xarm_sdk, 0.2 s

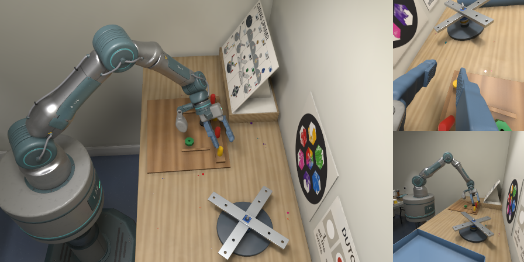R 634 137 108, 37 -62 -69, -91 -11 -39, 46. Base. Camera 547 -657 1260, 0 60 -80, 100 0 0
arm.set_servo_cartesian([634.1, 137.3, 108.5, -150.6, -37.3, -101.9])
arm.set_gripper_position(439)
base.move(0.0, 0.0, 0.0)

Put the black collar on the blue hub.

arm.set_servo_cartesian([620.6, 176.1, 103.3, -155.7, -45.9, -82.0])
